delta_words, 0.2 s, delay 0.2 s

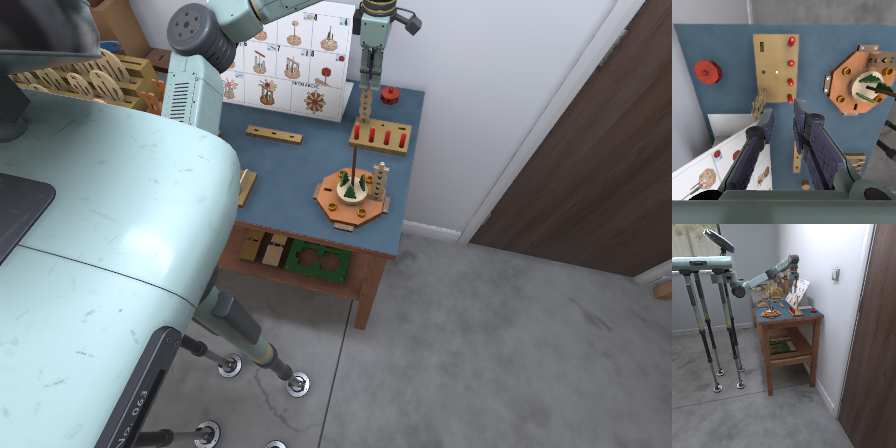R 83 494 680, 0 100 -1, -24 -1 -97, 24. Base. Camera 1541, 0 86 51, 100 0 0

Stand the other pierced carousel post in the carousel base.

R left 2 down 14 away 49 tipaway 1 B500500500
